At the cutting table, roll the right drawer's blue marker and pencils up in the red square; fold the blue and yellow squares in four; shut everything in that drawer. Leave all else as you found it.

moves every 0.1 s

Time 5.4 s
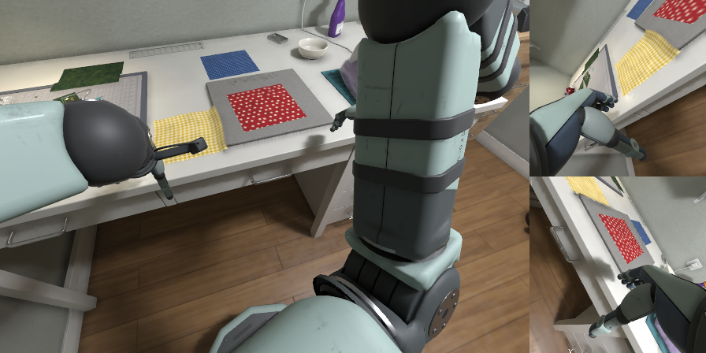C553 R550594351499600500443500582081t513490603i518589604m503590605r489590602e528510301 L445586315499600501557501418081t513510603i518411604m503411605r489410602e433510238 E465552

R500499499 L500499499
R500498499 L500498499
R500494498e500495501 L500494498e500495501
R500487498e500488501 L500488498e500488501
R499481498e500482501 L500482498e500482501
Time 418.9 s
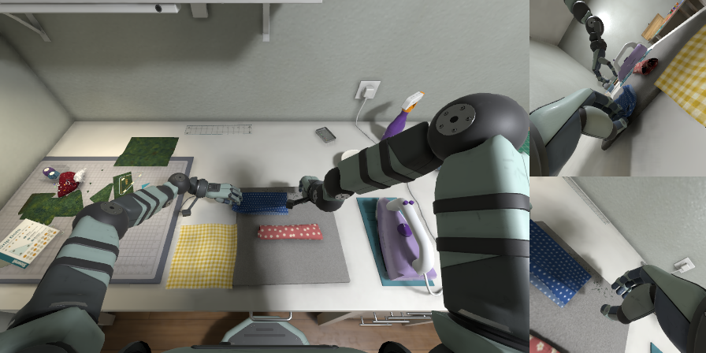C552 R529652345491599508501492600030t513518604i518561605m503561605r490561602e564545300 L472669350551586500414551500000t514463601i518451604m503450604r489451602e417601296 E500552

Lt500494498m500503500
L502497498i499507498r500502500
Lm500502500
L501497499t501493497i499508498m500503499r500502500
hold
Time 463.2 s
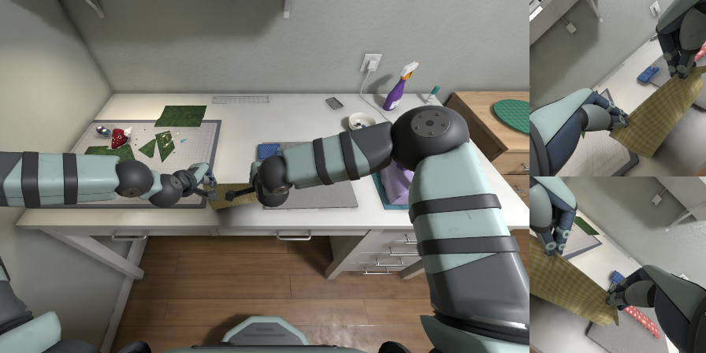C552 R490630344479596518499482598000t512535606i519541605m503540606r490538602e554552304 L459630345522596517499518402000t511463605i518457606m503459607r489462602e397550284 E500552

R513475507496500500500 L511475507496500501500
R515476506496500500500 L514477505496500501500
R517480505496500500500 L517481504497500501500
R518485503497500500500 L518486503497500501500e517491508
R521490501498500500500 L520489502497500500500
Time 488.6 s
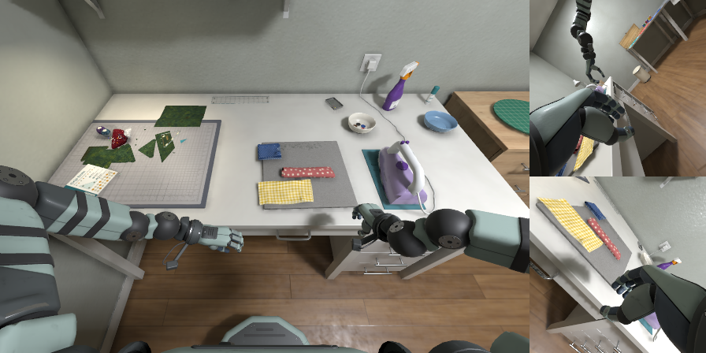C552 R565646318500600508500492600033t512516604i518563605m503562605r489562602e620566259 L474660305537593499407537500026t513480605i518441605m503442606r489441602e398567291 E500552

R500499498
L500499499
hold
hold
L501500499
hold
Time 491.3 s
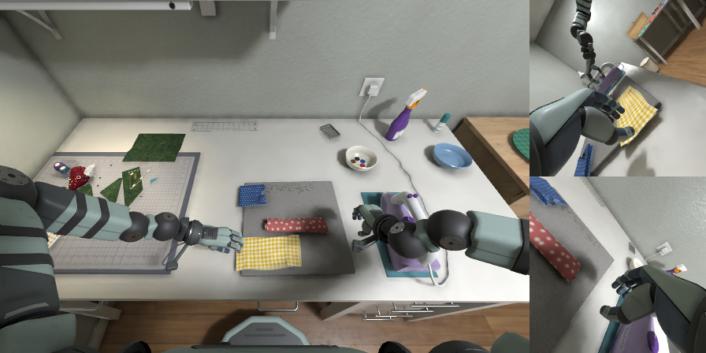C552 R565646317500600508500492600033t512516604i518563605m503562605r489562602e620566259 L474659305537593500407537500026t513480605i518441605m503442606r489441602e398567292 E500552

hold
hold
hold
hold
hold
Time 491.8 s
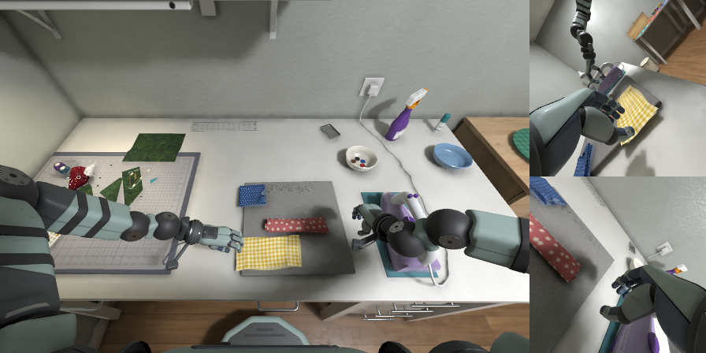C552 R565646317500600508500492600033t512516604i518563605m503562605r489562602e620566259 L474660305537593499407537500026t513480605i518441605m503442606r489441602e398567291 E500552

hold
L501504498500499500500
L502508498
L503510498501498500500
L503510497
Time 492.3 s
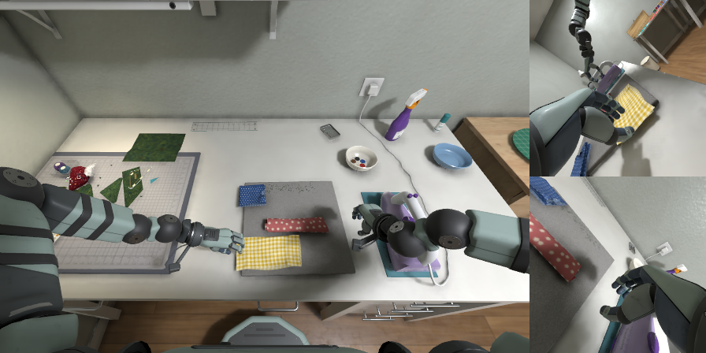C552 R565646317500600508500492600033t512516604i518563605m503562605r489562602e620566259 L475663305537593500407537498026t513480605i518441605m503442606r489441602e399570292 E500552

L502510497
L502510498500499499500
L502510499
L501510499
L500506499
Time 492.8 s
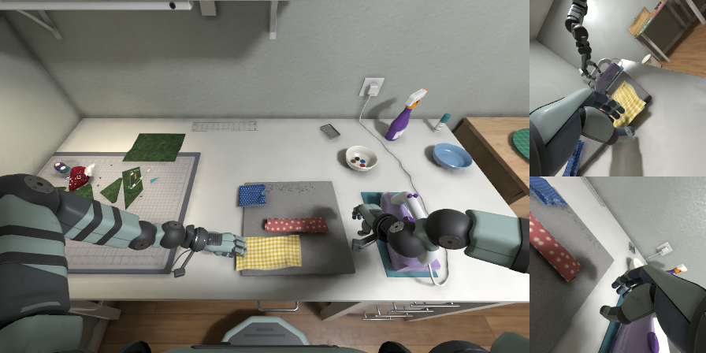C552 R565646317500600508500492600033t512516604i518563605m503562605r489562602e620566259 L476668305538593501408538497026t513480605i518441605m503442606r489441602e401575293 E500552

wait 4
L500500499
hold
hold
L500500499
hold
L500501499t499500500
hold
hold
L500500500500500499500t499498500i500502500m500502500r500502500
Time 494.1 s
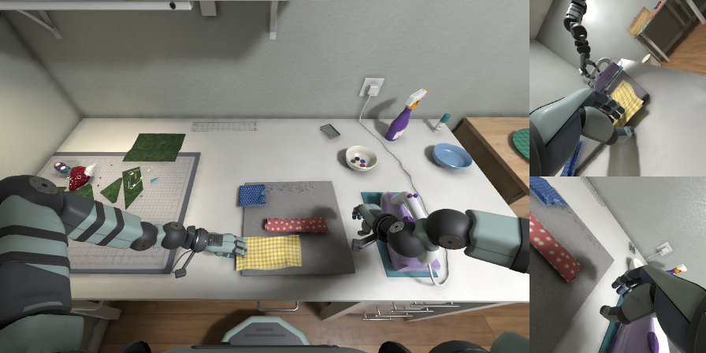C552 R565646317500600508500492600033t512516604i518563605m503562605r489562602e620566259 L476669305538593501408538497025t513479605i518442605m503442606r489441602e401576294 E500552

L501500500500500497500t500496499m500502499r500503500
L502500500501500495500t500492498i499504499m500503499r500503500
L502500500501500494500t501491498i499505499m500503499r500504500
L501500499500500493500t501490497i499506498m500503499
L501500499500500492500t500504501i500499500m500500501
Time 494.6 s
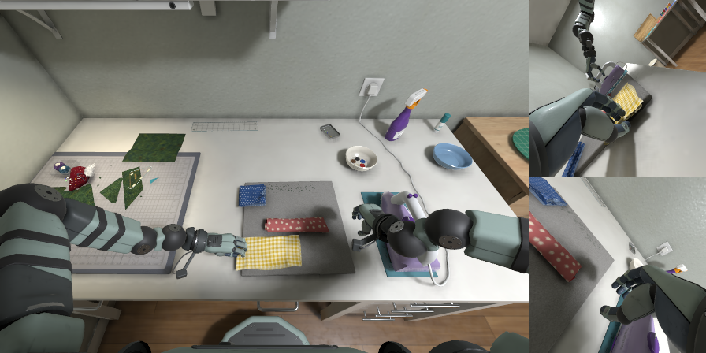C552 R565646317500600508500492600033t512516604i518563605m503562605r489562602e620566259 L477669305547588501412547497009t513469602i517448604m504446604r490446602e400580293 E500552

L500500499500500492500t499503502i500501501m500503501r500502500
L500500499501500493500i500497501m500499500r500503500
L500499499t500495499i500503500m500502499r500503500
L500498499t501492498i500505499m500503499r500504500
L501498499t500498500i501502500m500503500
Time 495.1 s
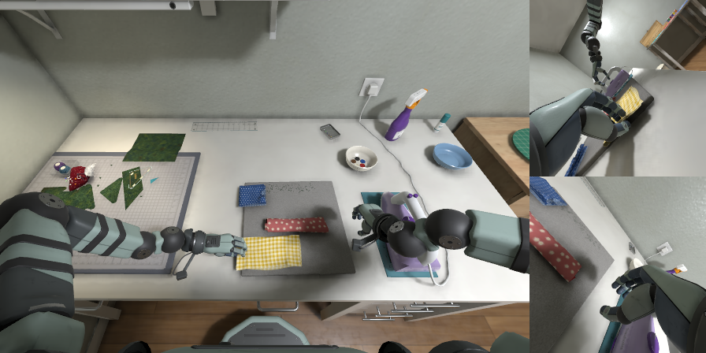C552 R565646317500600508500492600033t512516604i518563605m503562605r489562602e620566259 L478669305554584502416554498007t513468603i517450604m504448604r489450602e399584291 E500552

L501498499500500502500t500499501i500503501m500503501r500503500
L501498499i500502501m500503501
L501498499500500502500t500498500i500504500m500504500r500503500
L500498499t500497500i500506500m500505500r500506500
L500497499500500501500t500496500i500505500m500505500
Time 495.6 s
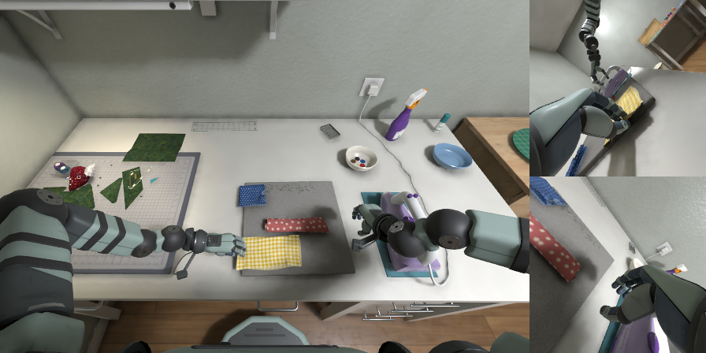C552 R565646317500600508500492600033t512516604i518563605m503562605r489562602e620566259 L478668305551586502414551497001t513467604i518454606m504453605r489456603e399582292 E500552

Li500505500m500505500r500506500
Lt500496500i500506499m500505500r500505499
Lt500495500i500507498m500506500
Lt500494500m500506500
Lt500494498i500505498m500502498r500501500
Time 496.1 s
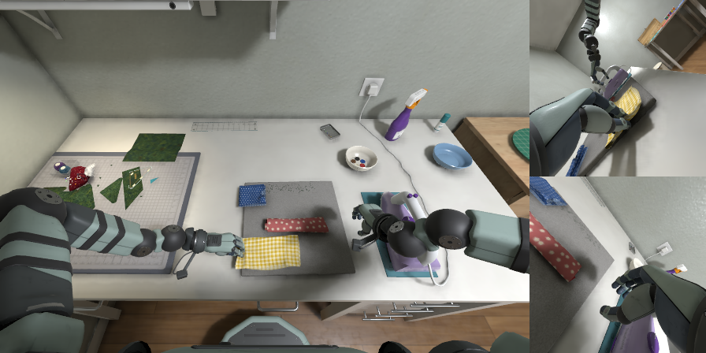C552 R565646317500600508500492600033t512516604i518563605m503562605r489562602e620566259 L478668305551586502414551497000t512467606i518457606m503458607r489462602e399582292 E500552

Lt501488496i499508497m500504497
Lt502481494i498512495m501507496
Lt502480494
hold
hold
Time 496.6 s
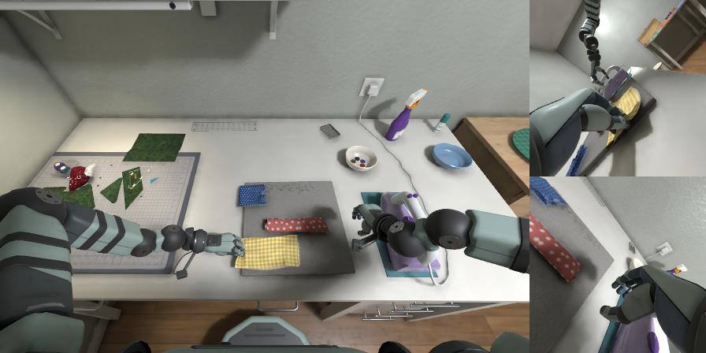C552 R565646317500600508500492600033t512516604i518563605m503562605r489562602e620566259 L478668305551586502414551497000t512466606i516456606m504458607r489462602e399582292 E500552

Li500513495
hold
hold
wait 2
L498498499
L496496499500500501500
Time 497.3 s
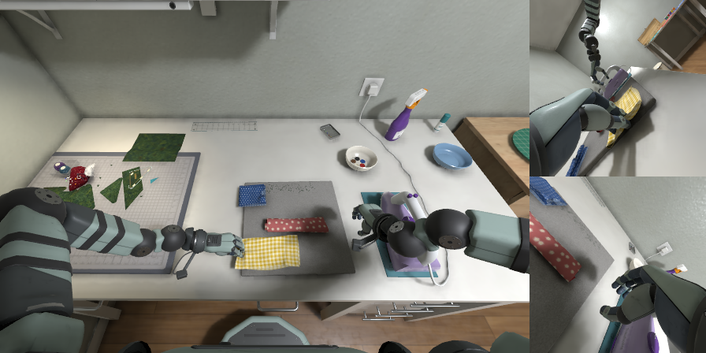C552 R565646317500600508500492600033t512516604i518563605m503562605r489562602e620566259 L478668305551586502414551497000t513466606i519457606m504458607r489462602e399582292 E500552

L494494499500500502500
L493493499500500502500
L491493499500500502500
L489495499500500502500
L488496499500500502500
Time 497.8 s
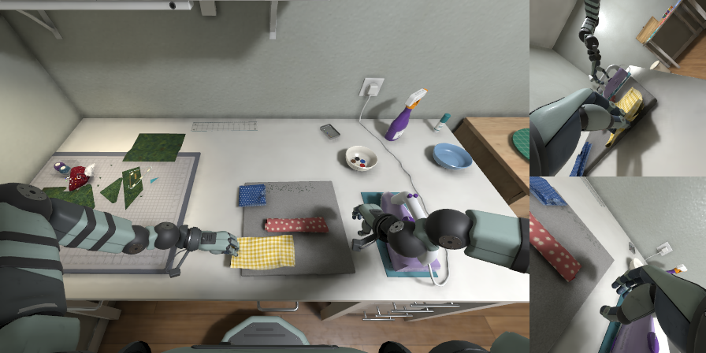C552 R565646317500600508500492600033t512516604i518563605m503562605r489562602e620566259 L474665305548588502412548497000t512466606i519458606m504458606r489462602e397577290 E500552

L487497499500500502500
L488497499500500502500m500508496
L488497498500500502500
L487497498500500502500
L487498499500500502500t502481493
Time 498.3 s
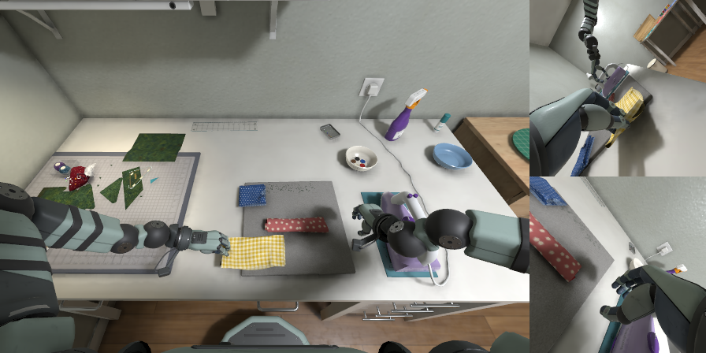C552 R565646317500600508500492600033t512516604i518563605m503562605r489562602e620566259 L467663305545590502411545497000t512466606i519458606m503459606r489462602e394573288 E500552

L487498499500500502500
L488498499500500502500
L488498498500500502500
L488498499500500502500
L488498499500500502500
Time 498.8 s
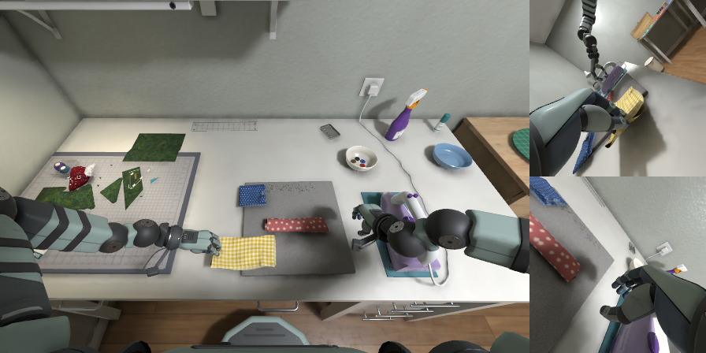C552 R565646317500600508500492600033t512516604i518563605m503562605r489562602e620566259 L461663304541591502409541497000t512466606i519458605m503459606r489462602e392569286 E500552

L489498499500501502500
L492498499500501502500
L494499499500500502500
L497499499
hold
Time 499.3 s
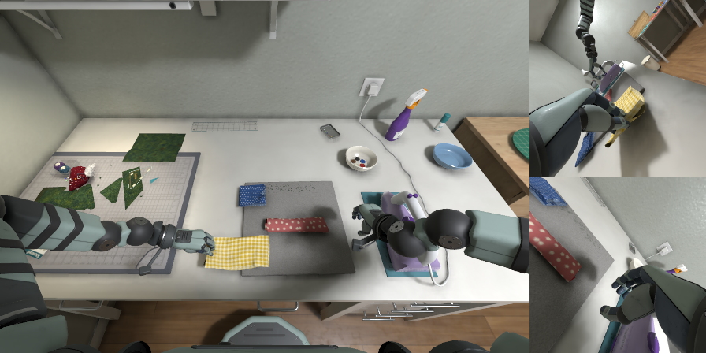C552 R565646317500600508500492600033t512516604i518563605m503562605r489562602e620566259 L457662304538592501408538497000t512466606i519458605m503459606r489462602e391567284 E500552

hold
hold
hold
hold
hold
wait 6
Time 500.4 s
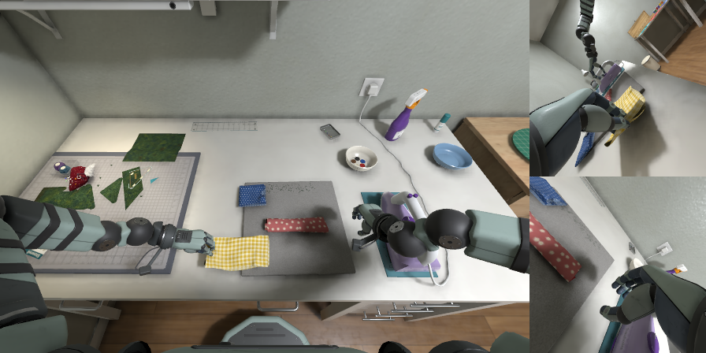C552 R565646317500600508500492600033t512516604i518563605m503562605r489562602e620566259 L457662304538592501408538497000t512466606i519458605m503459606r489462602e391567285 E500552

hold
hold
hold
hold
hold
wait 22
